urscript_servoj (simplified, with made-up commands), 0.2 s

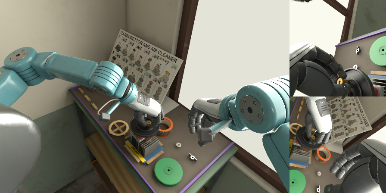R joints 140 63 -92 109 111 -76 9, 478 -239 265, 0 0 -100, 76 66 0, 22, tips 15 28 125, 24 65 125, 7 66 126. L joints 117 14 -85 98 77 -64 24, 522 -74 167, 23 7 -97, -46 89 -5, 10, tips 19 -35 124, 24 -59 124, 6 -61 125. Torso joints 198. Base. Camera 160 -263 620, 67 38 -64, 52 -85 4
right: servoj([2.4495, 1.1076, -1.6137, 1.9052, 1.9359, -1.3340, 0.1646])
right: rq_move(196)
right: set_thumb([0.015, 0.028, 0.125])
right: set_index([0.024, 0.065, 0.125])
right: set_middle([0.007, 0.066, 0.126])
left: servoj([2.0469, 0.2418, -1.4903, 1.7117, 1.3363, -1.1226, 0.4176])
left: rq_move(229)
left: set_thumb([0.019, -0.035, 0.124])
left: set_index([0.024, -0.059, 0.124])
left: set_middle([0.006, -0.061, 0.125])
set_torso([0.198])
set_base([0.000, 0.000, 0.0000])

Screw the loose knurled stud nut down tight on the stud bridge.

right: servoj([2.4485, 1.1082, -1.6142, 1.9047, 1.9357, -1.3333, 0.1635])
right: rq_move(195)
left: servoj([2.1208, 0.1106, -1.5487, 1.6904, 1.1946, -1.3665, 0.9421])
left: rq_move(228)
left: set_thumb([0.019, -0.035, 0.123])
left: set_index([0.023, -0.059, 0.124])
left: set_middle([0.006, -0.061, 0.124])
set_base([0.000, 0.000, 0.0004])
